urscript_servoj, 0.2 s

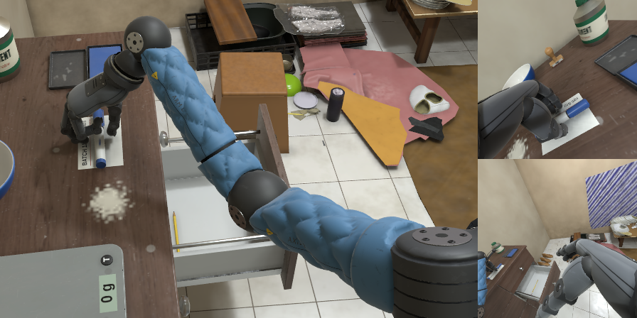R joints 91 34 -33 119 79 -89 94, 512 -65 737, -10 78 -62, 99 2 -14, 96, tips 17 -13 122, 29 106 123, 6 107 125, -18 107 121. L joints 67 24 19 66 -33 -102 49, 603 632 459, 1 -3 -100, 6 -100 3, 31, tips 16 -23 124, 26 -71 125, 6 -71 125, -13 -40 66. Torso joints 193. Camera -200 549 1248, 66 -14 -74, -17 -99 4
servoj([1.5954, 0.5999, -0.5817, 2.0700, 1.3819, -1.5584, 1.6425]) # right
rq_move(0) # right
set_thumb([0.017, -0.013, 0.122]) # right
set_index([0.029, 0.106, 0.123]) # right
set_middle([0.006, 0.107, 0.125]) # right
set_ring([-0.018, 0.107, 0.121]) # right
servoj([1.1776, 0.4265, 0.3320, 1.1485, -0.5798, -1.7767, 0.8634]) # left
rq_move(172) # left
set_thumb([0.016, -0.023, 0.124]) # left
set_index([0.026, -0.071, 0.125]) # left
set_middle([0.006, -0.071, 0.125]) # left
set_ring([-0.013, -0.040, 0.066]) # left
set_torso([0.193])

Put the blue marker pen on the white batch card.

servoj([1.2094, 0.4275, 0.3157, 1.1842, -0.5932, -1.8178, 0.8404]) # left
rq_move(151) # left
set_thumb([0.016, -0.017, 0.124]) # left
set_index([0.026, -0.076, 0.125]) # left
set_middle([0.006, -0.076, 0.125]) # left
set_ring([-0.013, -0.040, 0.067]) # left
